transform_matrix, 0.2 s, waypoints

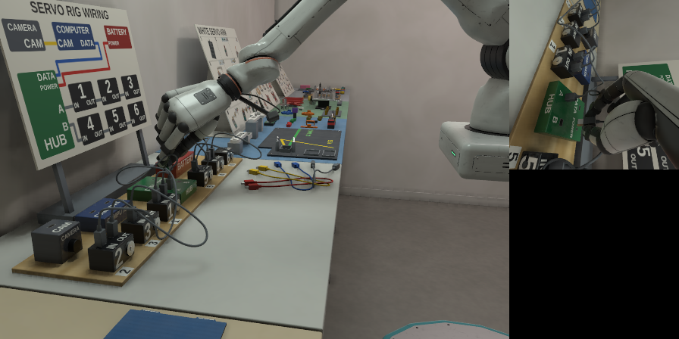R 816 252 91, 60 -14 -79, 35 93 10, 0, tips 26 62 174, 32 92 179, 8 53 98, -14 52 85, -30 52 79. Base. Camera 408 1161 344, 22 -94 -28, -97 -23 1
matrix: -0.720 0.352 0.598 0.816 0.337 0.931 -0.143 0.252 -0.607 0.099 -0.788 0.091; gripper: 0.000; thumb: 0.026 0.062 0.174; index: 0.032 0.092 0.179; middle: 0.008 0.053 0.098; ring: -0.014 0.052 0.085; little: -0.030 0.052 0.079
base: 0.000 0.000 0.000

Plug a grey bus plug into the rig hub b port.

matrix: -0.758 0.288 0.585 0.813 0.264 0.956 -0.129 0.255 -0.596 0.057 -0.801 0.091; thumb: 0.030 0.077 0.168; index: 0.030 0.077 0.175; ring: -0.014 0.051 0.086; little: -0.029 0.052 0.079
